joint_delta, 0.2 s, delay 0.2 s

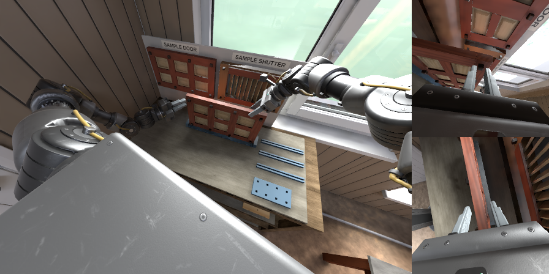R joints 100 -14 -133 45 -22 51 -99, 632 129 253, -12 49 -87, 98 22 -1, 44. L joints 38 79 -98 104 54 7 -21, 512 457 227, 93 -37 0, 0 0 100, 19. Torso joints 762. Base. Head 34 54. Camera 112 42 708, 48 33 -81, 56 -83 0

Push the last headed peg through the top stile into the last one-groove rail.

R581566534616482489508500 L457567484575548523473500 B500500500 E500500
